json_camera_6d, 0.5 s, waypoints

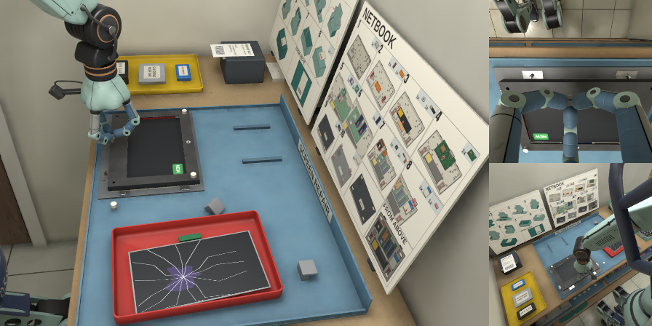R -281 -55 980, -5 77 64, 34 -58 74, 6, tips 0 -12 132, 9 5 132, -9 5 132. Base. Camera 662, 6 -77 -64
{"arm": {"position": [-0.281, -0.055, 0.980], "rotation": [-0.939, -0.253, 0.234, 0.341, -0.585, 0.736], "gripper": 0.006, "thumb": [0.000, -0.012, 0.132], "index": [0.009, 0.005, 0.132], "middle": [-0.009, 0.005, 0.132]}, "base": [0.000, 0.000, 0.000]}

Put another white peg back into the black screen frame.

{"arm": {"position": [-0.302, -0.131, 1.074], "rotation": [-0.939, -0.258, 0.229, 0.341, -0.592, 0.731], "gripper": 0.000, "thumb": [0.000, -0.007, 0.129], "index": [0.003, 0.002, 0.128], "middle": [-0.003, 0.002, 0.128]}, "base": [0.000, 0.000, 0.000]}
